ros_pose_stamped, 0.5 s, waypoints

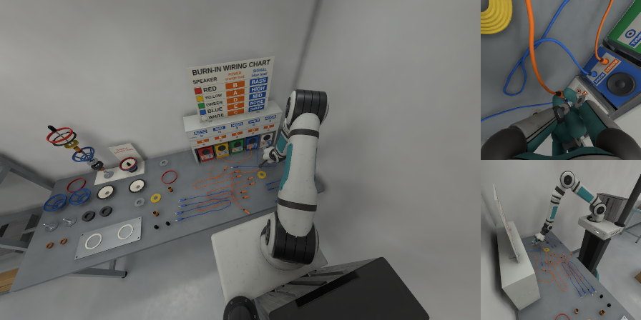R 604 -231 67, 62 -6 -78, 69 -43 58, 25, tips 0 36 66, -13 14 87, 9 6 141, -13 7 143, 16 4 80. Base. Camera 13 161 919, 57 -20 -80, -33 -94 0
pose: {position: {x: 0.6045, y: -0.2306, z: 0.0672}, orientation: {x: 0.804, y: 0.495, z: 0.263, w: 0.200}}
gripper: {position: 0.0248}
thumb: {thumb_x: 0.0000, thumb_y: 0.0358, thumb_z: 0.0660}
index: {index_x: -0.0133, index_y: 0.0136, index_z: 0.0866}
middle: {middle_x: 0.0091, middle_y: 0.0058, middle_z: 0.1413}
ring: {ring_x: -0.0126, ring_y: 0.0072, ring_z: 0.1432}
little: {little_x: 0.0156, little_y: 0.0036, little_z: 0.0801}
base: {forward: 0.0000, left: 0.0000, turn_left: 0.000}

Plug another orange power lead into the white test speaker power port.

pose: {position: {x: 0.6653, y: -0.2694, z: 0.0378}, orientation: {x: 0.735, y: 0.592, z: 0.257, w: 0.209}}
gripper: {position: 0.0089}
thumb: {thumb_x: 0.0000, thumb_y: 0.0318, thumb_z: 0.0933}
index: {index_x: 0.0059, index_y: -0.0021, index_z: 0.0236}
middle: {middle_x: -0.0009, middle_y: 0.0031, middle_z: 0.1364}
ring: {ring_x: -0.0028, ring_y: 0.0066, ring_z: 0.1402}
little: {little_x: -0.0047, little_y: 0.0048, little_z: 0.0195}
base: {forward: 0.0002, left: 0.0000, turn_left: 0.000}
